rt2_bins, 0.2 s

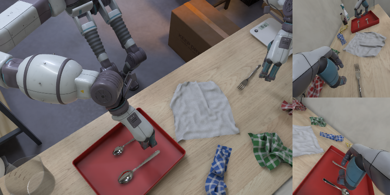R 789 -299 940, 0 0 -100, 99 14 0, 5, tips 24 40 133, 26 76 135, 9 54 93. L 850 262 970, 0 0 -100, -58 81 0, 34, tips 21 -31 153, 29 -85 155, 6 -85 155. Base. Camera 1067 -472 1790, -41 29 -87, 58 81 0

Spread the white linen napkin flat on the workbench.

0 128 128 128 128 128 128 241 128 126 130 128 130 132 128 128 131 128 128 128 128 128 128 183 128 128 128 128 128 128 128 128 128 128 128 128
